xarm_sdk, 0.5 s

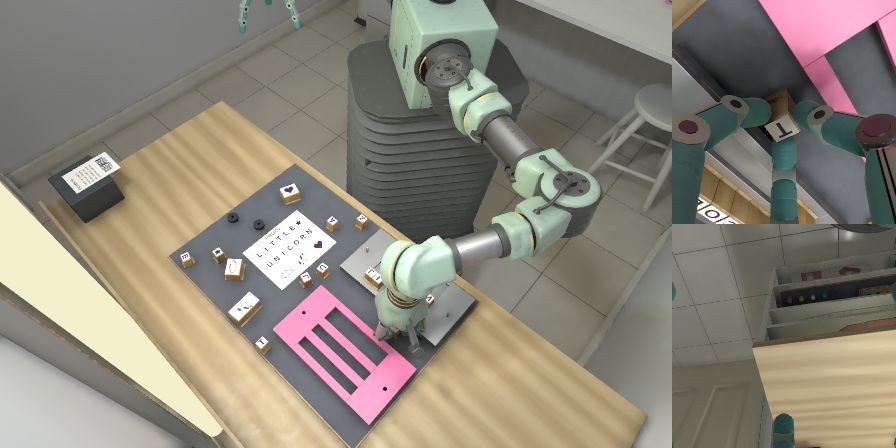R 423 -158 236, 0 0 -100, 0 100 0, 142, tips 0 -82 147, 71 41 147, -71 41 147. L 232 648 40, 0 0 -100, 83 56 0, 19, tips 0 16 147, 17 -9 147, -15 -9 147. Base. Camera 383 967 882, -6 -57 -82, -99 13 -1
right.set_servo_cartesian([423.0, -157.8, 236.1, -179.9, -0.1, -180.0])
right.set_gripper_position(850)
right.move_thumb(0.0, -81.8, 146.7)
right.move_index(70.7, 40.8, 146.7)
right.move_middle(-70.7, 40.8, 146.7)
left.set_servo_cartesian([232.3, 648.0, 40.3, -179.9, 0.1, 124.3])
left.set_gripper_position(115)
left.move_thumb(0.0, 16.1, 147.1)
left.move_index(16.6, -9.3, 146.8)
left.move_middle(-15.4, -8.7, 147.4)
base.move(0.0, 0.0, 0.0)

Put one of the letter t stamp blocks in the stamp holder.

right.set_servo_cartesian([423.2, -157.9, 236.0, -180.0, -0.1, -180.0])
left.set_servo_cartesian([231.9, 648.0, 41.1, -179.9, 0.1, 124.0])
left.set_gripper_position(2)
left.move_thumb(0.0, 10.8, 144.4)
left.move_index(9.3, -5.5, 143.2)
left.move_middle(-7.0, -4.4, 143.0)
